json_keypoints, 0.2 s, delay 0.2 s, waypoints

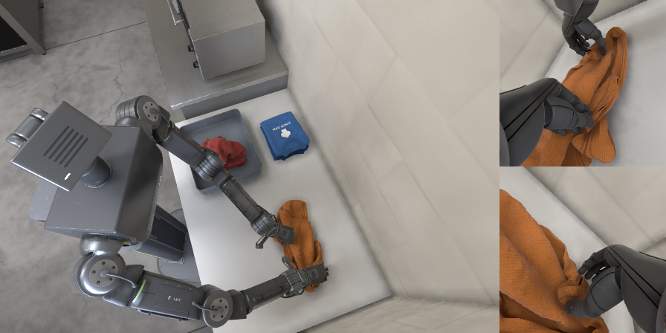R 639 -150 33, 10 4 -99, 94 33 11, 44, tips 12 11 104, 17 67 105, 3 68 105, -10 68 102, -23 70 92. L 525 -42 39, -1 0 -100, -98 22 1, 0, tips 14 -36 105, 18 -46 107, 4 -37 105, -10 -38 102, -23 -40 92. Base. Camera 450 -215 1208, -7 39 -92, 100 6 -5
{"right": {"points": [627.1, -154.1, 152.0, 609.4, -160.4, 29.2, 669.3, -139.3, 36.1], "thumb": [12.4, 10.9, 104.4], "index": [17.4, 67.2, 105.2], "middle": [3.0, 67.7, 105.0], "ring": [-10.5, 67.8, 102.2], "little": [-23.0, 69.5, 91.6]}, "left": {"points": [525.4, -42.6, 159.5, 514.9, -40.2, 39.5, 534.4, -44.7, 39.4], "thumb": [13.8, -36.4, 105.4], "index": [18.5, -46.3, 106.7], "middle": [3.5, -37.3, 104.9], "ring": [-10.3, -37.9, 102.0], "little": [-23.5, -40.1, 92.0]}, "base": [0.0, 0.0, 0.000]}

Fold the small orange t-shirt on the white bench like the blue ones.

{"right": {"points": [627.0, -153.3, 151.7, 610.0, -159.8, 28.9, 669.5, -138.8, 36.0], "thumb": [12.6, 10.7, 104.4], "index": [17.4, 67.4, 105.2], "middle": [3.1, 67.8, 105.0], "ring": [-10.4, 68.0, 102.2], "little": [-23.0, 69.2, 91.5]}, "left": {"points": [525.1, -42.7, 159.8, 515.1, -40.5, 39.8, 534.6, -45.1, 39.8], "thumb": [21.4, -86.1, 66.9], "index": [14.2, -14.0, 88.1], "middle": [5.0, -24.1, 96.4], "little": [-23.4, -41.0, 92.0]}, "base": [-0.1, -0.1, 0.000]}
